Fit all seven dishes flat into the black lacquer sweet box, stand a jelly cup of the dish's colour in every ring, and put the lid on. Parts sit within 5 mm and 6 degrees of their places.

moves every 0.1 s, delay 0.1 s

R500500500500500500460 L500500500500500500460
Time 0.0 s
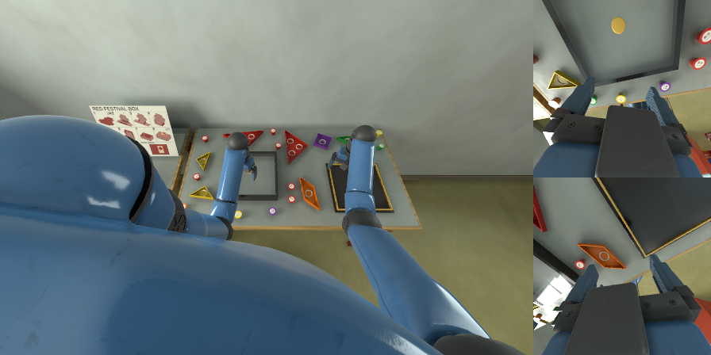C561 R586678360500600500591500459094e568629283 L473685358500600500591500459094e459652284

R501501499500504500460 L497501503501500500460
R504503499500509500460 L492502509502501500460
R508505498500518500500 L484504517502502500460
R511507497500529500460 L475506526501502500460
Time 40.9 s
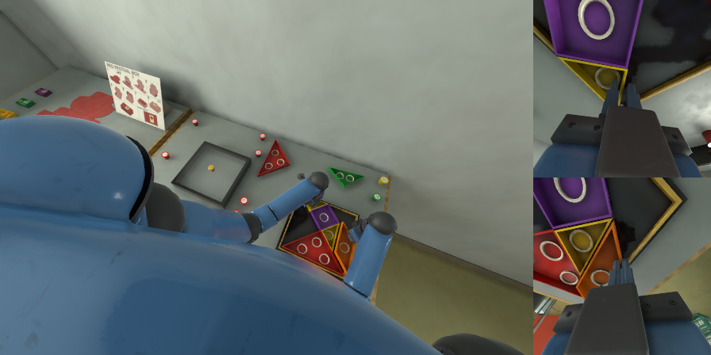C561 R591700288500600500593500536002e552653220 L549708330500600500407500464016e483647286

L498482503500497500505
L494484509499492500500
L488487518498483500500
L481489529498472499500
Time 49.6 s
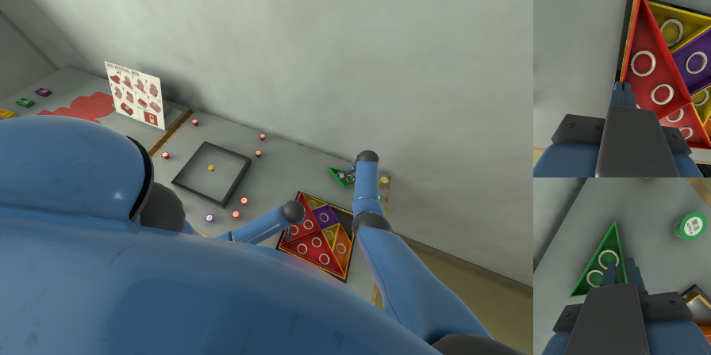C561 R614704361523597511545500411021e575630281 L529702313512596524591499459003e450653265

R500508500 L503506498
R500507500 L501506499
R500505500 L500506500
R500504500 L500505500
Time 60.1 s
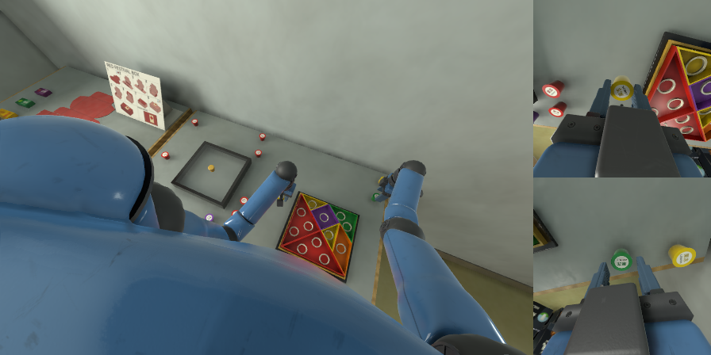C561 R638702339501600500547500588050e592626276 L520695333499600500592501461040e466652277

L563504494500501499500
L557503493
L547502494
L534502496
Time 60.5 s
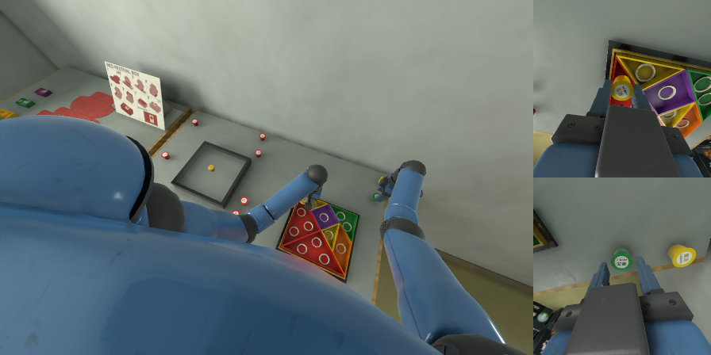C561 R638702339501600500547500588050e592626276 L546697330499600500592501460040e482648285

L519502498
R499499500 L508501499
hold
L500500500500500499500
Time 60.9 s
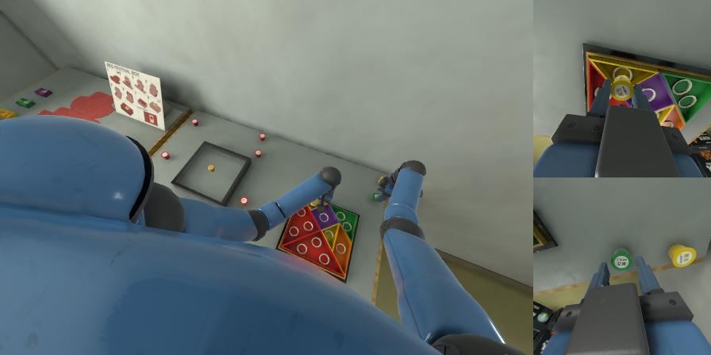C561 R638702339500600500547500588050e592626276 L556698329499600500592501460040e489645287

L500500500
hold
hold
hold
R500503499 L500504501
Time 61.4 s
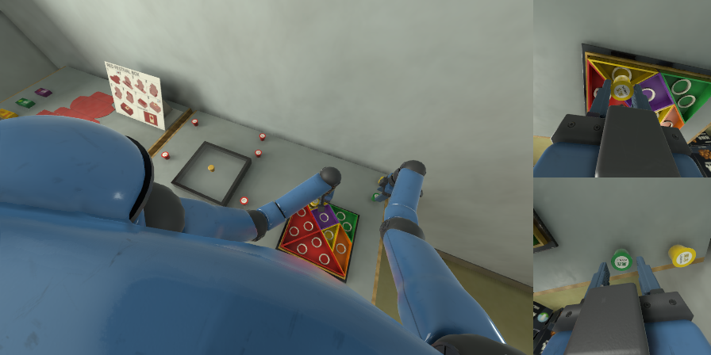C561 R638702339500600500547500588050e592626276 L557698329500600500592500460040e488645287

R500507499500500501500 L500508501
R500508499 L500510501
R500508500 L500511501499499500500
R500507500 L500509501
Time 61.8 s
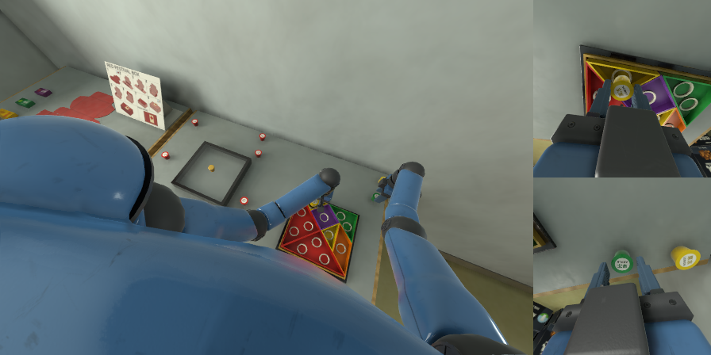C561 R638705339500600500547501588050e593625277 L557701330500600500592500460040e489645288

R500506500501501500497 L500507500500500500500
R500504500 L500504500
R500502499500500500500 L500503499500500500511
R500500500 L500501500
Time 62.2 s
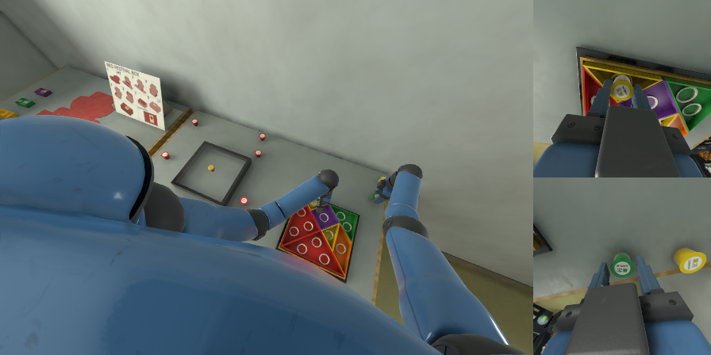C561 R638708339499600500548500588050e593624277 L557704330500600499592500460040e489644288

R500500500500500500497
hold
R500500499500500500497
hold
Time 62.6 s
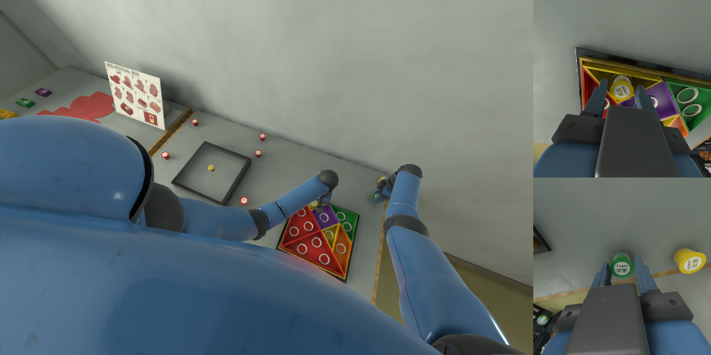C561 R638708339499600500548500588044e594624277 L557705330500600499592500461051e489644288

R499500500500500500497
hold
R500499500500500500497
hold
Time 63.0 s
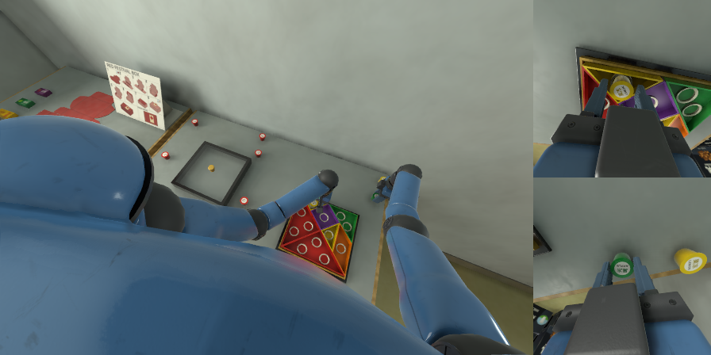C561 R638708339499600500548500588040e593624277 L557705330500600499592500461051e489644288

L500498499
R500494499 L500492499
R499487499 L498485500
R493483495 L491484501
R485481489500502500500 L481487501
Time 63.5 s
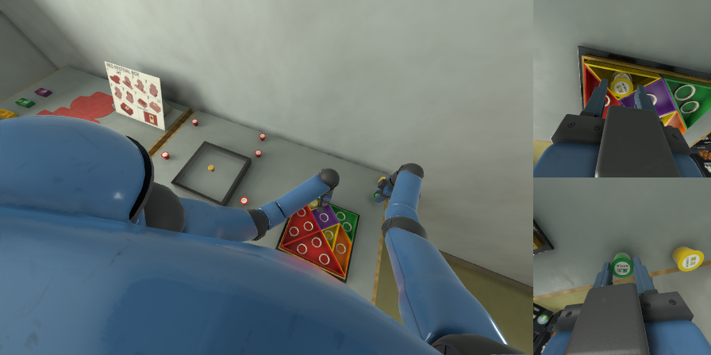C561 R638705339499600500548500588039e592626276 L557701330500600499592500460051e489645288

R475482480500503500500 L468491501
R467483473500504500500 L457494502
R457487465499504500500 L446496503
R450490460499505500500 L437497504
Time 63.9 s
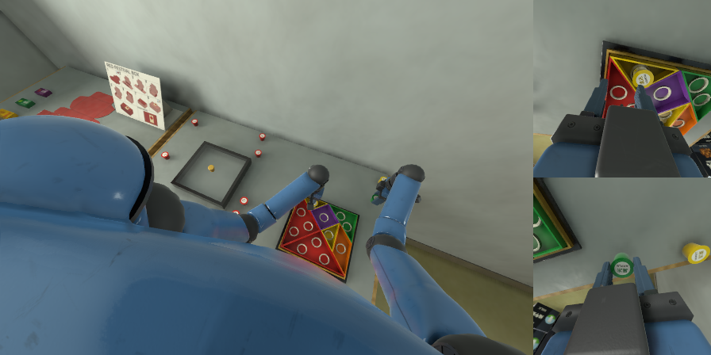C561 R628697331500600501551500586039e583638264 L544697331500600499592499461051e479648284

R447494457500506500500 L433499504
R447496457500506501500 L432500504
R453499462499505501500 L432501504
R462502469499504501500 L432501504
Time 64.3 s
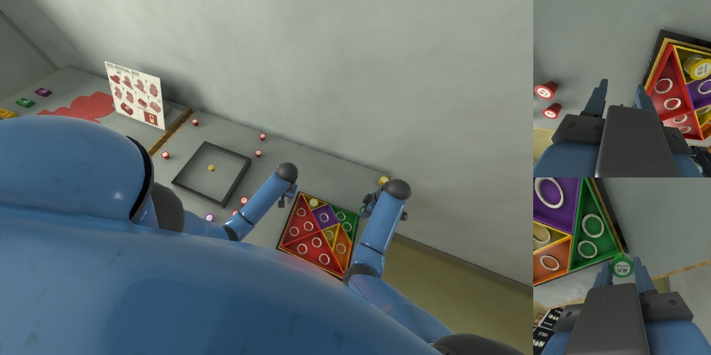C561 R606694313500600501558499581039e567650244 L515696333501600499592499460051e463653274

R475503479500503501500 L432502505
R486503489500502500500 L432502505
R494502496 L432502505
L432502505
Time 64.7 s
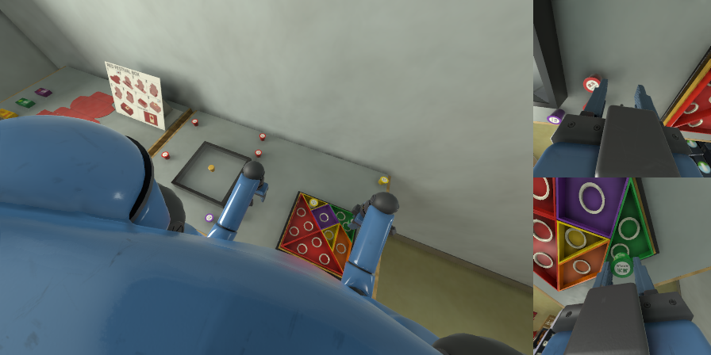C561 R594695303500600501562500578039e559652233 L485696334501600499592499460051e454653262

R500500500 L432501505
L432501505
L432501505
L431501505
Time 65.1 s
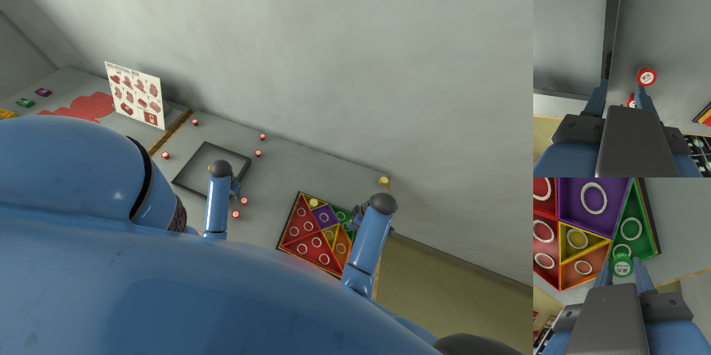C561 R594695303500600500562500578039e559653232 L455697336501600499592499460051e456653258

L431501506
L430501506
L430501506
L431501505
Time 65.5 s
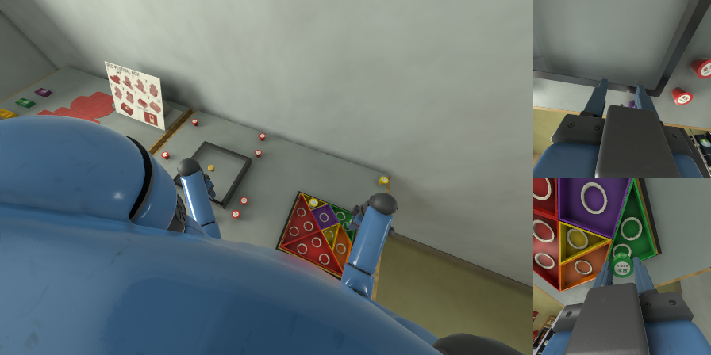C561 R594695303500600500562500578039e559653232 L426697338501600499592499460051e457653266

L431501505
L430502505
L430504506
L431505506
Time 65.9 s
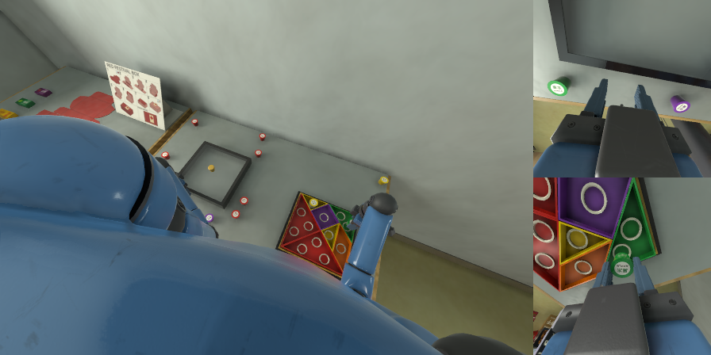C561 R594695303500600500562500578039e559653232 L396698339501600499592499460051e446652279

L438506505
L449506504
L465505503
L481504502
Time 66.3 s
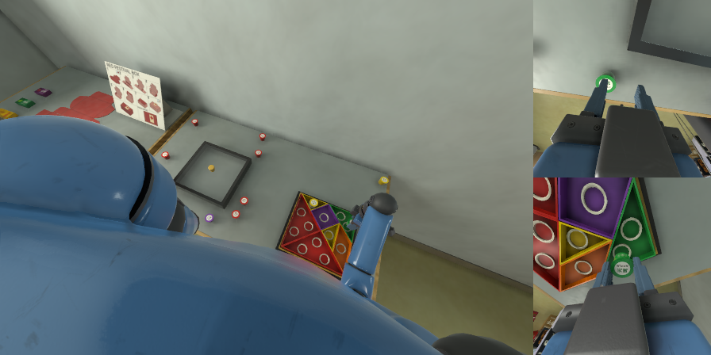C561 R594695303500600500562500578039e559653232 L370701341501600499592499460051e430646289

L492502501
hold
hold
hold
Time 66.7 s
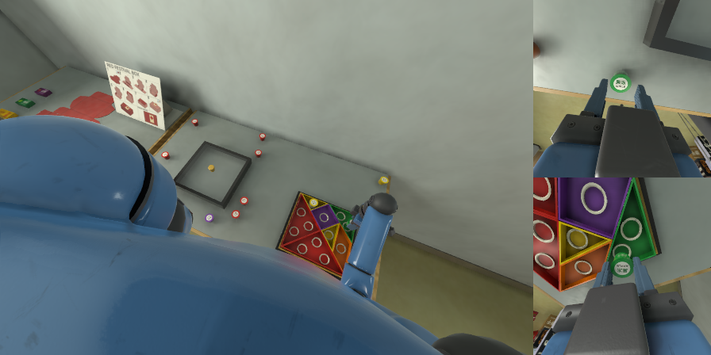C561 R594695303500600500562500578039e559653232 L364702341500600499592500460051e427645291

hold
hold
R500506500 L500504501
R500512499 L499507501501500500500
R500515499 L499509501
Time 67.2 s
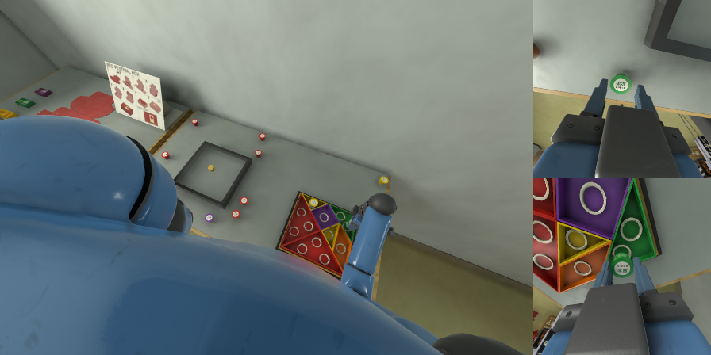C561 R594697303500600500562500578039e559653232 L365703342500600499592500460051e427645291

R500514499 L499509501
R500513499 L500507501
R500511500 L500505500500500500497
R500507500 L500504499
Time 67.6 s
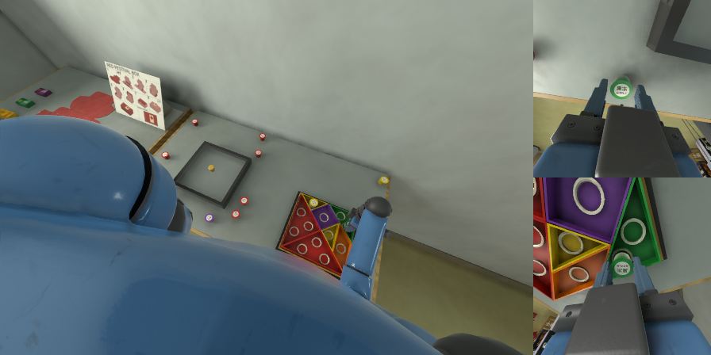C561 R594703302500600500562500578039e559653231 L364707342500600500592500460051e426645291

R500503500500500500511 L500502500
L500501500
R500500500 L500500500500500500497
hold
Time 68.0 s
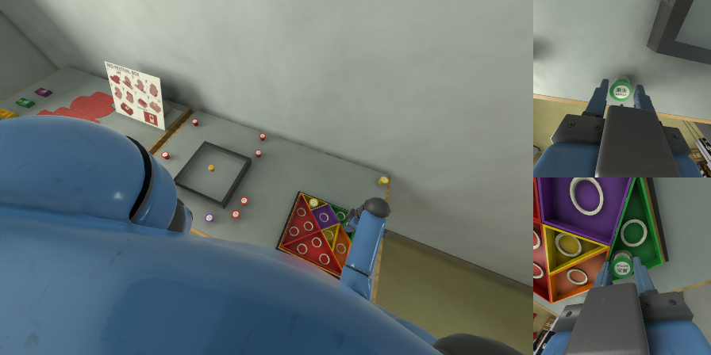C561 R594705303500600500562500578039e558653231 L364708342500600500592500460045e426645292

L500500500500500500497
hold
L500499500500500500497
hold
R500499499
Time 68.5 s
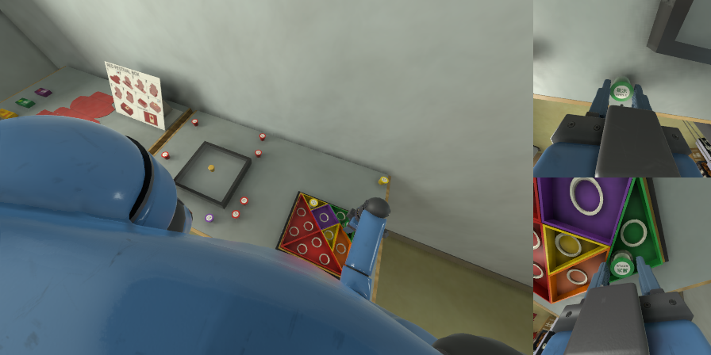C561 R594705303500600500562500578050e558653231 L364708342500600500592500460040e426645292

R500492499 L500494500500500500497
R499485499500499500500 L501488500
R496484495501496501500 L508485498
R491488487503491503500 L518482497
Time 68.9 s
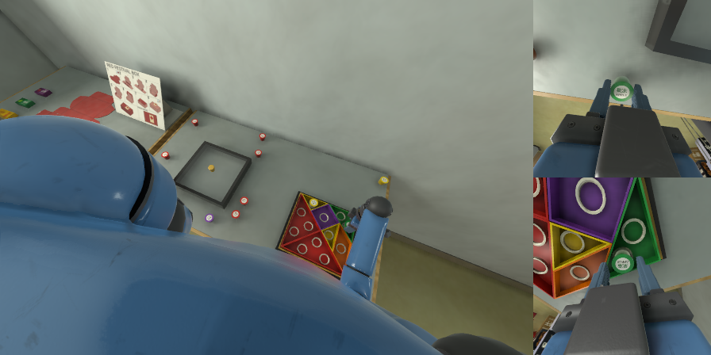C561 R593700302500600500561500579050e558653231 L365704342500600500592500460040e426645291

R484493476505483505500 L533481496500499500500
R476496466506476507500 L546480494500498500500
R470498459507471510500 L557481492500498500500
R467500455507468511500 L563483492500498500500
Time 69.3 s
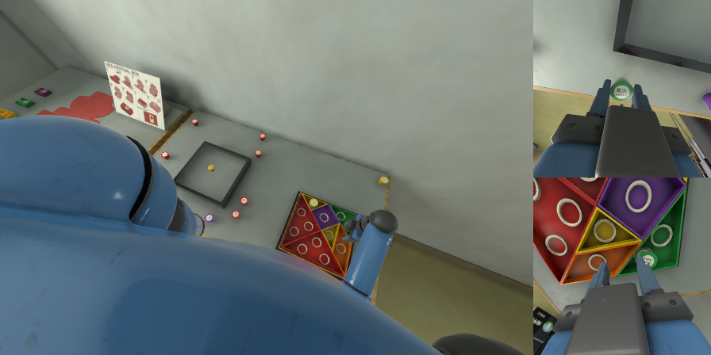C561 R585697290490599507536497593050e553653220 L381696340499600500593501462040e436649286

R466502453505467512500 L565487492500498499500
R466503454504467513500 L565491492500498499500
R471503459502472511500 L565494492500498499500
R478503468501478509500 L565495492500498499500
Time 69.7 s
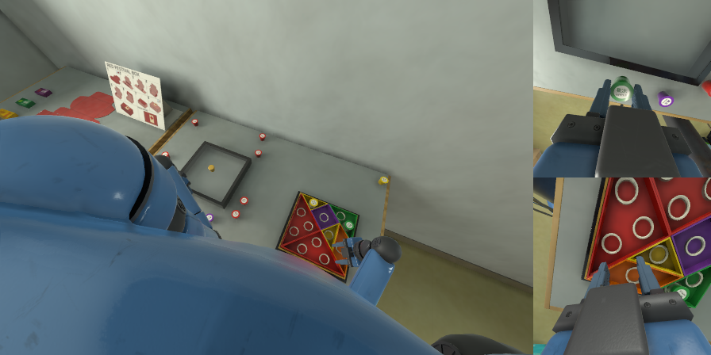C561 R570698270469595504489492599050e541650206 L409691337499600501594501465040e451653274

R486504479500486506500 L565497492500498499500
R493504490500493503500 L565499492499498499500
R498502496 L565500492500498499500
L565501492500498499500
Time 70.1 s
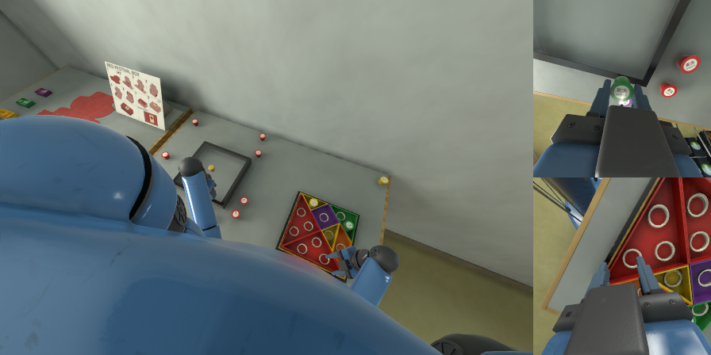C561 R565700262462592499471490595050e537649201 L437689333499600500595501468040e458653261

R500500500499500500500 L565502492500498499500
L565503493500497499500
L565503493
L565503493500498499500
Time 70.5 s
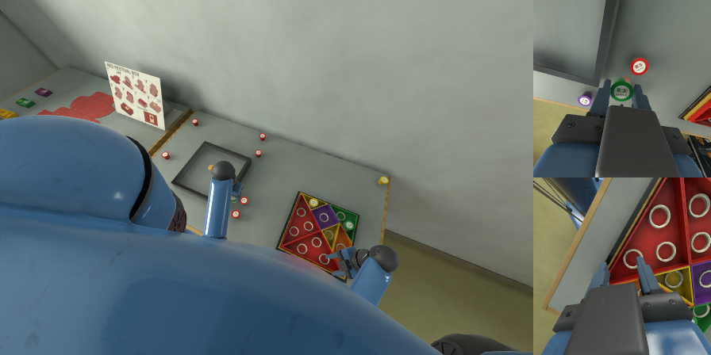C561 R565700262462592498471491595050e537649202 L466690330499600500596501472040e455652253

L565503493500498499500
L565503492500498499500
L566503492500498499500
L566503492500497498500
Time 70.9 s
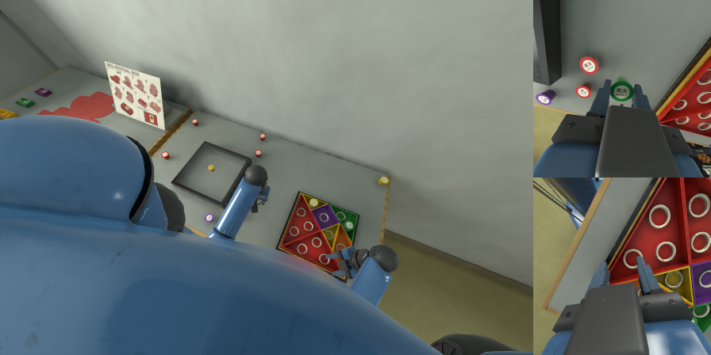C561 R565700262462592498471491595050e537649202 L494691326499600501597502474040e452653260

L566503493
L566502493499498499500
L566502492499498499500
L566502492500498499500
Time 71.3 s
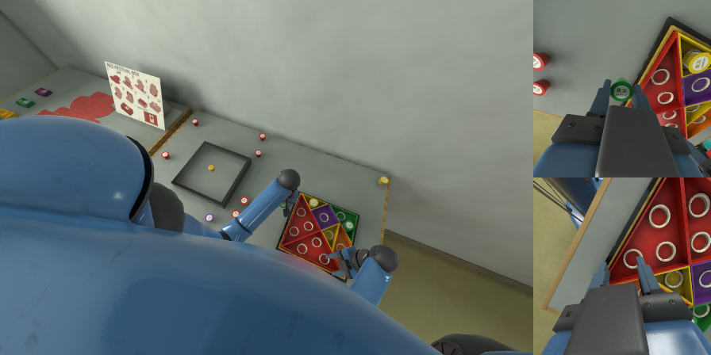C561 R565700262462592498471491595050e537649202 L522692323499600500597501478040e461653272

L566502492500498499500
L566502493500498499500
L566502493500497499500
L566502492
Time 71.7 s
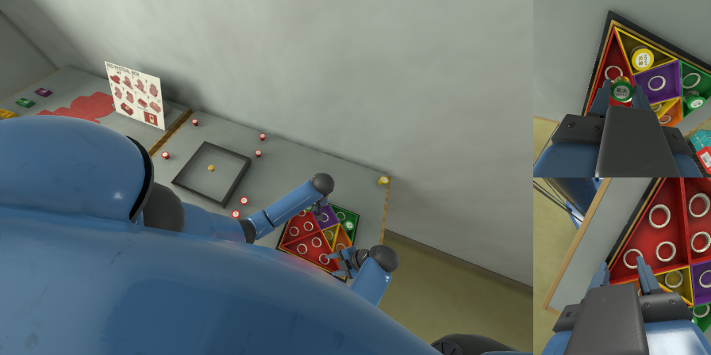C561 R565700262462592498471491595050e537649202 L551693320500600501598501481040e479649281

L566502492500498499500
L564502492500498500500
L556501493500498500500
L544501495
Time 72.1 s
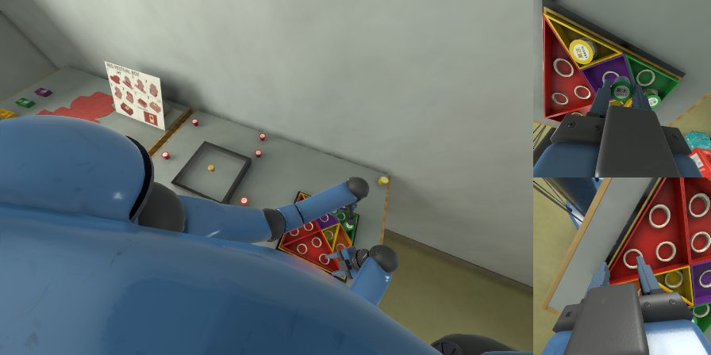C561 R565700262462592498471491595050e537649201 L578695316499600500599501484040e502639286

L528501497500499499500
L514500499
hold
L501500500500500499500
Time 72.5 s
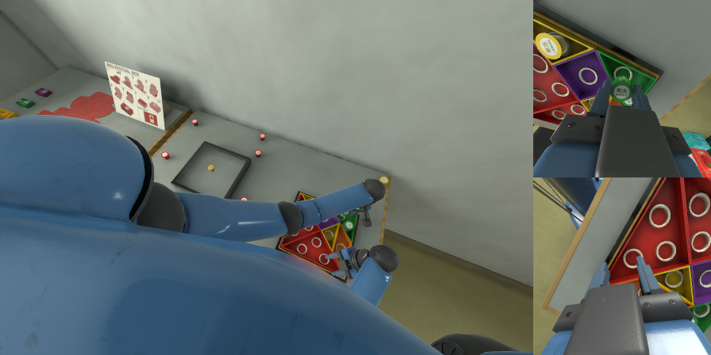C561 R565700262462592498471490595050e537649202 L588695316499600500599501485040e514629288

hold
hold
hold
L500506500
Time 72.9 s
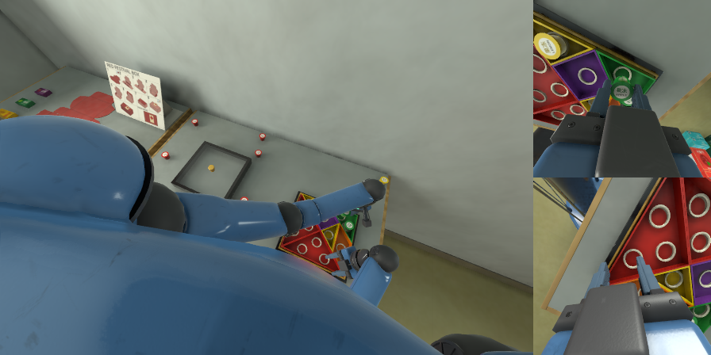C561 R565700262462592498471490595050e537649202 L589695315500600500599500486040e514629288

L500512499
L501515499
L501515500499500499500
L500513500
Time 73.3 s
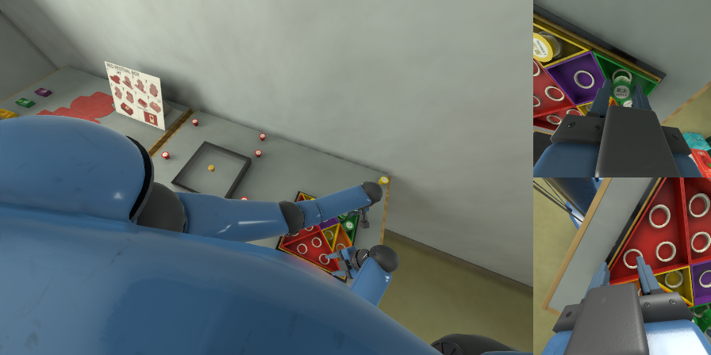C561 R565700262462592498471490595050e537649202 L589700315500600500599500485040e515628288

L500511500
L500507500
L500503500500500500510
L500501500
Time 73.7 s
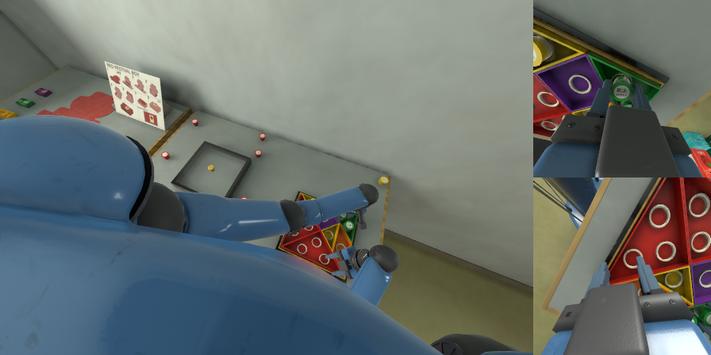C561 R565700262462592498471490595050e537649201 L589705315501600499599499485040e515628289

hold
hold
hold
hold
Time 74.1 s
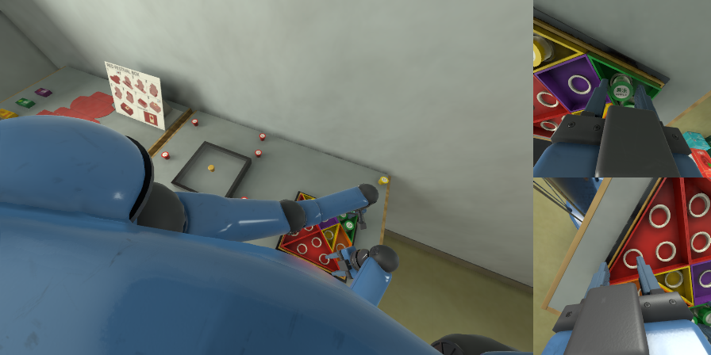C561 R565700262462592498471490595050e537649202 L589705315501600499599499486050e516627289

L500498500
L500492500
L498485500
L492483503501500500500
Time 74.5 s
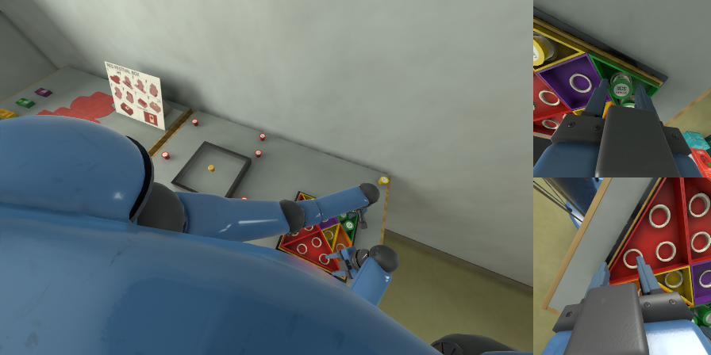C561 R565700262462592498471490595050e537649201 L589702315501600499599499485050e515628289

R498499500 L484486508
R492499502 L471489515501500500500
R483499505499500501500 L459491520502500500500
R470499508 L449493523502500500500
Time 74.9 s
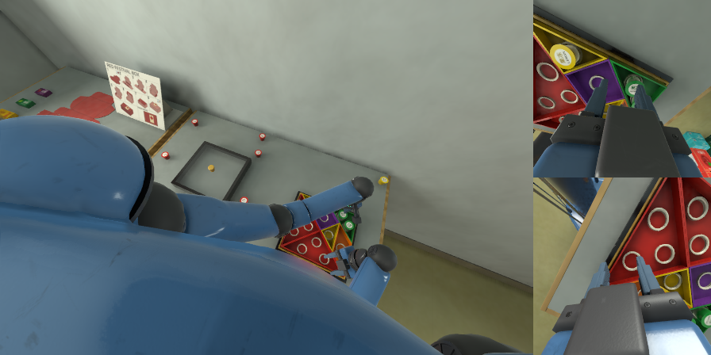C561 R562700263461592498471491595050e537649201 L579696320501600501599499485050e507634288

R458498511498500502500 L444495525502500500500
R448498514498500503500 L442497525503500500500
R443499515497500503500 L441498524503500500500
R441499515497500503500 L440499522503500500500
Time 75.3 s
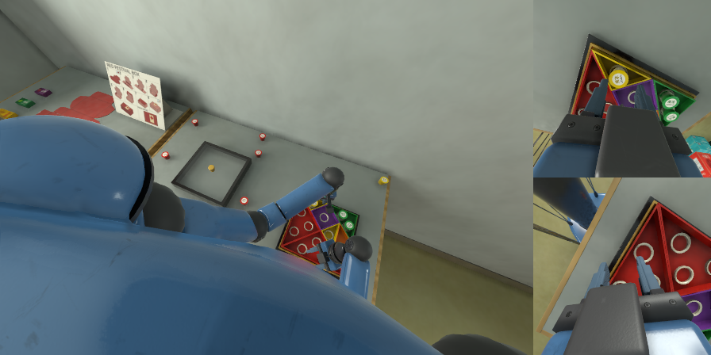C561 R543699268459591494471493596050e545648194 L555694331502600505599499485050e489645287

R441499516497500503500 L440500521504500501500
R441499516498500503500 L439501520504500500500
R441500516498500503500 L438501519504500500500
R440500516497501503500 L437502518504500500500
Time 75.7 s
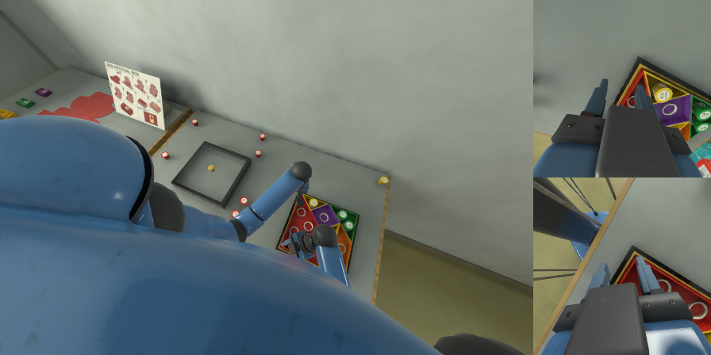C561 R517699274456589490471496596050e558650200 L528694339503599510599499485050e471651281

R442500516497501503500 L437502517505500500500
R450501514498500503500 L436502515505500500500
R461501511498500503500 L436502514505500500500
R475501507 L436502513505500500500
